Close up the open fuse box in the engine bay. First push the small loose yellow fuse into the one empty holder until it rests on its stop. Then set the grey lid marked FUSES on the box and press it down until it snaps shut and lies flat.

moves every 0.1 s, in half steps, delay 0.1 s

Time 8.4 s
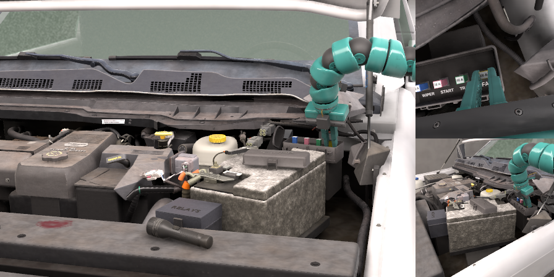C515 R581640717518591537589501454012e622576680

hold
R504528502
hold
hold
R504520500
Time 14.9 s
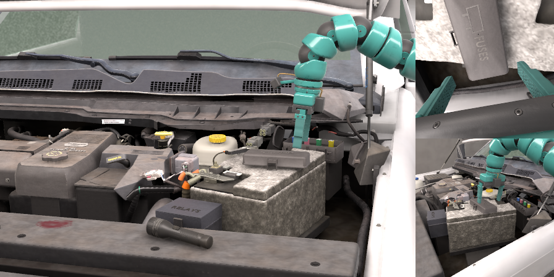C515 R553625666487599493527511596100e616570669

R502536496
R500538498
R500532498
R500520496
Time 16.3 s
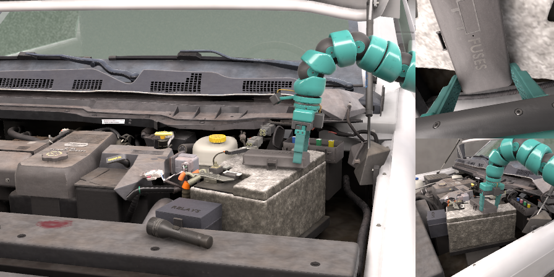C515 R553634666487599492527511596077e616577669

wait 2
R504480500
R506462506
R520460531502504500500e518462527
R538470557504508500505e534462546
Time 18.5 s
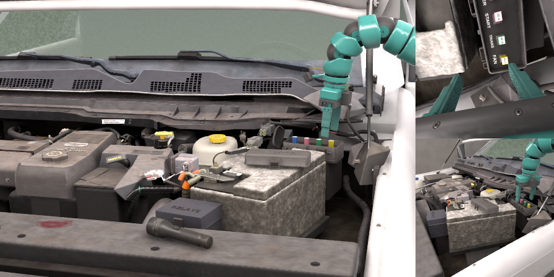C515 R577628706490599504544501590082e637571693

R459470429497486510500
R454468417495484510500
R449470414495484510500
R449476412495484510500
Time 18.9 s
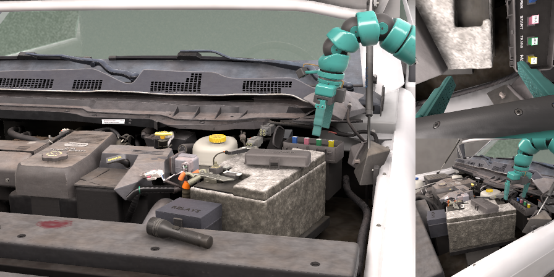C515 R568622692483599499534507594101e632570686

R451484415497486508500
R456494421499490508500
R461502429498492506500e469514458
R472506450e473518468
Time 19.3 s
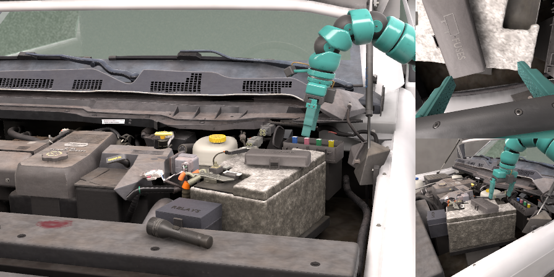C515 R558620675478597495525510596101e625569677

R483510467
R493506484
hold
hold
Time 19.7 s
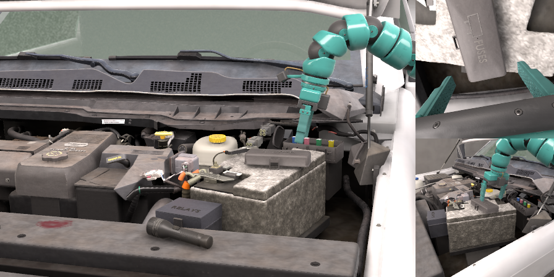C515 R554622670477597494524511596101e623570674

R504498498
hold
R502506496
R500518494
R498530494
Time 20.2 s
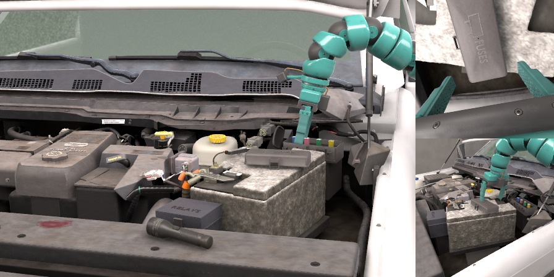C515 R554624669477597494524511597101e623572673

R498538494500498500500
R500536496
R500528496
R500516496
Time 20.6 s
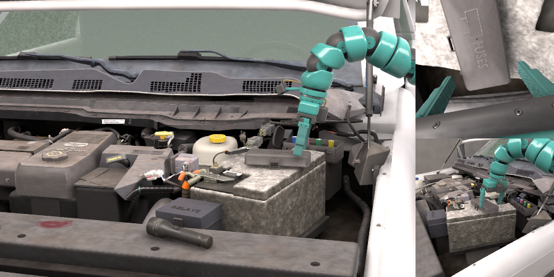C515 R553631669477597494523511597101e622576673

hold
hold
R504498498500500500472
hold
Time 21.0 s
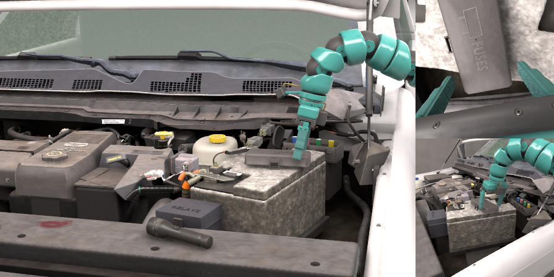C515 R553632669477597494523511597101e622577673

hold
hold
hold
hold
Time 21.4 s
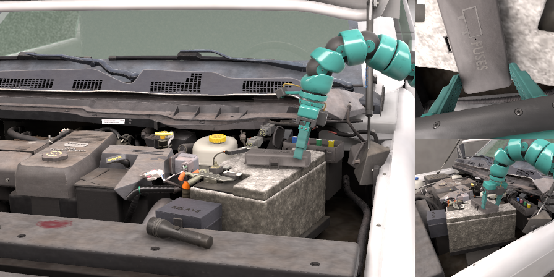C515 R553632669477597494523511597076e622577673

hold
R502498496500500500496
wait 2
R502498498
hold
R502494498
R502478498
R506464506502502502500
R522462530504506500500
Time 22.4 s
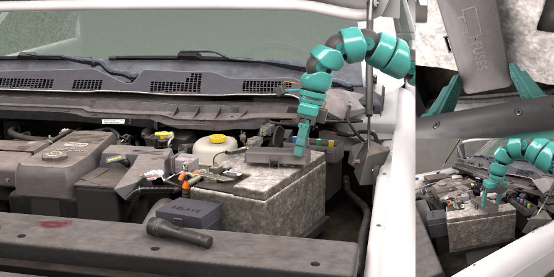C515 R553629669477597494523511597076e622575673

R539472559504510500500
R550484578504512498500
R555494588506514498500
R557498590508516497500
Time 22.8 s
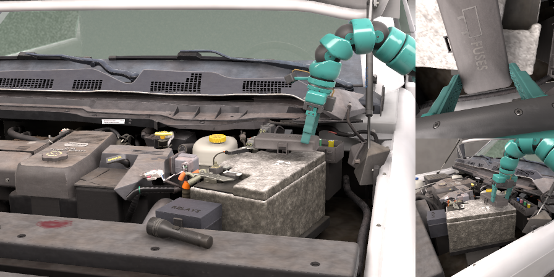C515 R562625684478598500532508595076e629576681

R559498590508516497500
R559500590506516498500
R557502586506514498500
R550508578506514498500
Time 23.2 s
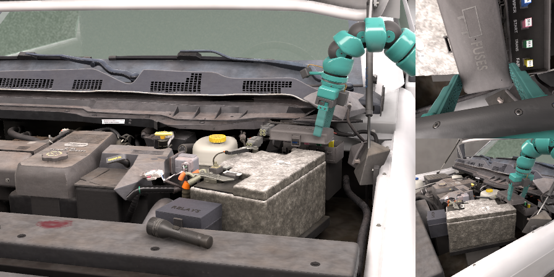C515 R574626703480598506542503591076e638580690

R539516561506510498500e539484539
R523524532504506500500
R513524513
R504514498
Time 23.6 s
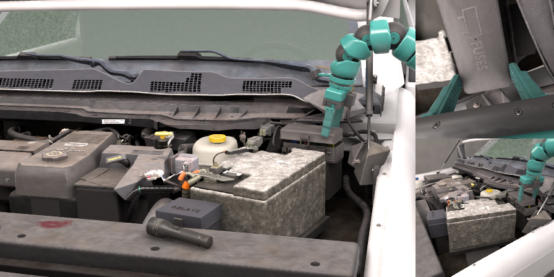C515 R580631712481598510547500588076e644579695

R502502498500500500500
hold
hold
R502498500
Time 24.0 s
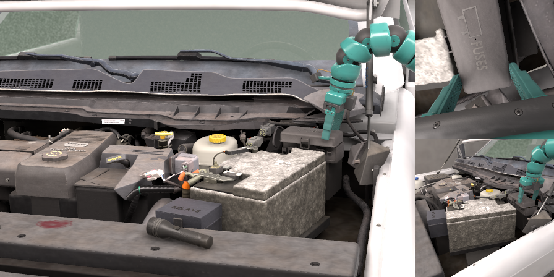C515 R580631712482598510547500588076e644579695

R505498508
R509496517500500502500
R512498521
R512500521
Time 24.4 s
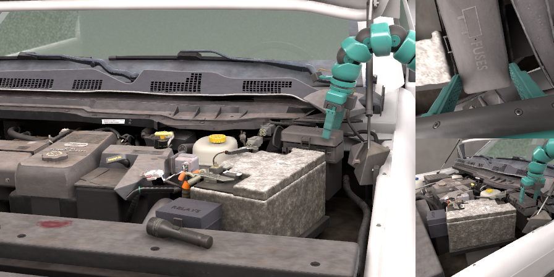C515 R581631715481598509547501588076e646580697

R507502512
R504504504
R502504498
R502502498
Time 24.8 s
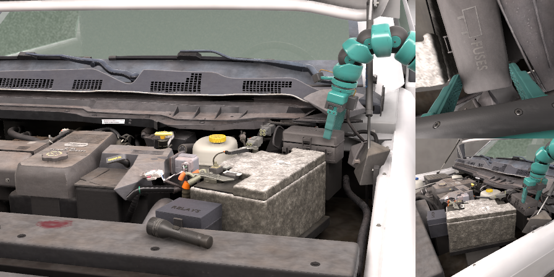C515 R582633717481598509547501588076e646580698

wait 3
R502498498500500500510
R502498498500500500507
hold
hold
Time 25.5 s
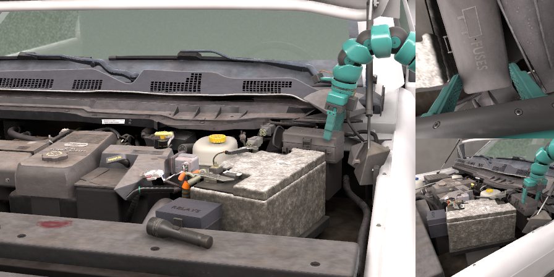C515 R582633717481598509547501588077e646581698

hold
hold
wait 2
R502490496
R502474496
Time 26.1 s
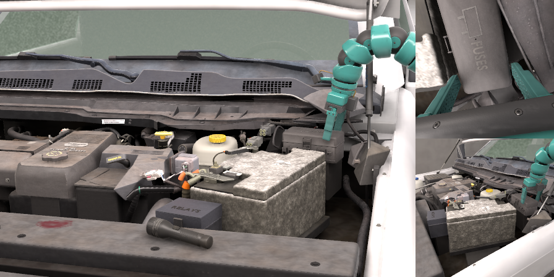C515 R582633717481598509547501588083e646580698

R496466494
R487472493
R487482493
R494490496
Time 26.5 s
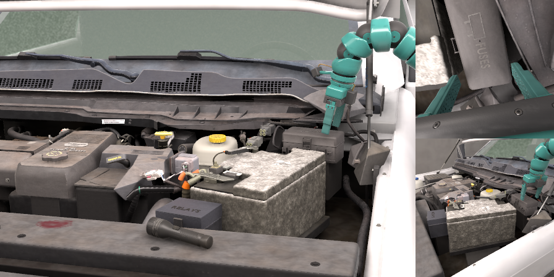C515 R580628717481598509547501588083e644577698

hold
hold
R486500507500500500460
R469502516500500500460
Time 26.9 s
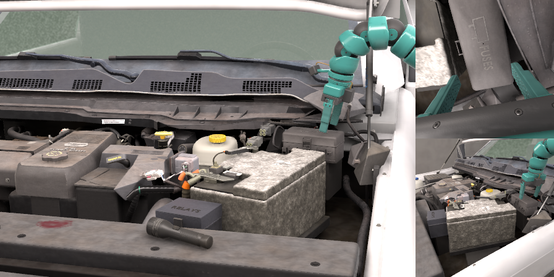C515 R579627717481598509547501588083e642576698

R456502523502500500460
R454502526502500500460e448480498
R465506521502500500461e454492496
R475510516e468506496
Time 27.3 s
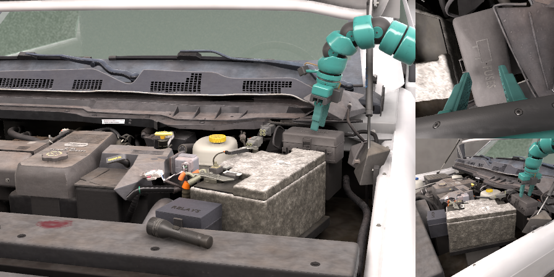C515 R570628722482598509546500589043e633572698

R489512511e482518499
R498516502e488530499
R500516500
R500520498
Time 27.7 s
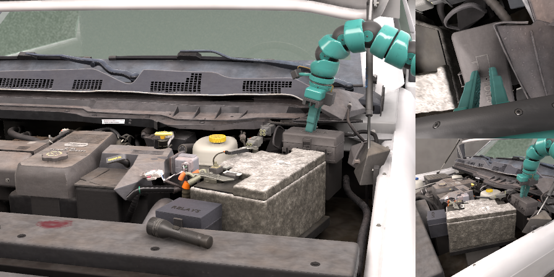C515 R568631725481598510546500589016e631576698

R498528498
R498534498
R498538498
R498540498
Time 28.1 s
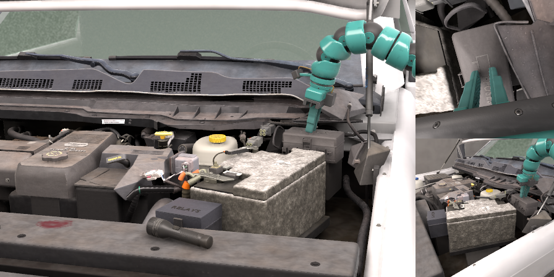C515 R568631725480597511546500589016e630576698

hold
R498538498
R498526496
R500512496
R500500496
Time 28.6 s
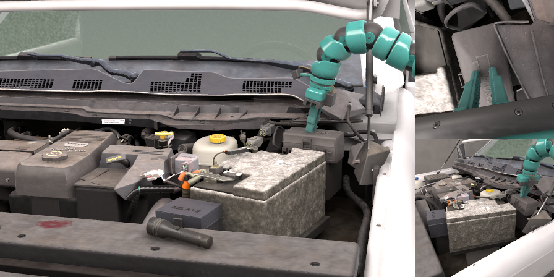C515 R568631725481598510546500589016e630576698

R500488496
R502478496
R504474496
R506482496
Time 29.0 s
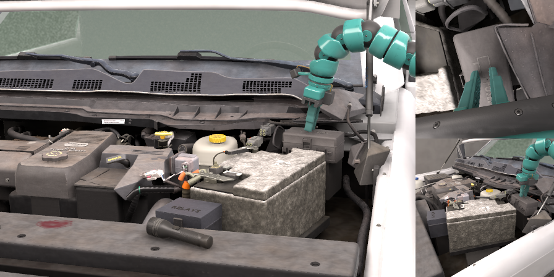C515 R567628725481598510546500589016e630573698

hold
hold
hold
hold
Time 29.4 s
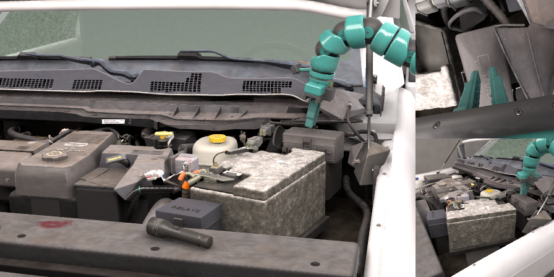C515 R567627724481598510546500589016e630573698

R503486486500500500540
R502470472500500500540
R503450454500500500540
R500436444500500500540
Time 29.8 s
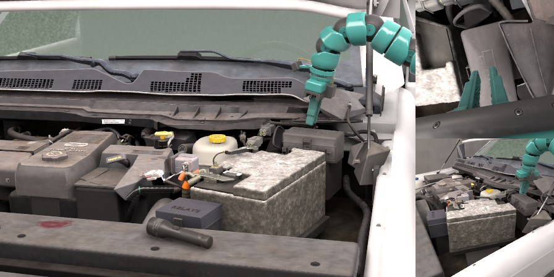C515 R567622720481598510546500589018e630572695

R502430442500500500540
R502436446500500500540
R501450458
R502466472
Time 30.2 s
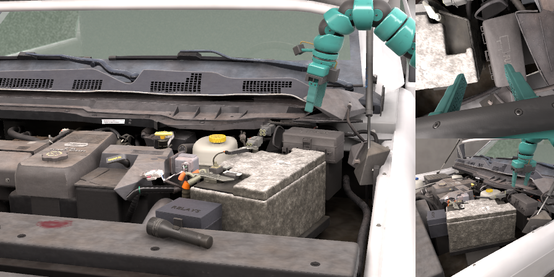C515 R567609709481598510546500589080e629565690

R501482486
hold
hold
hold
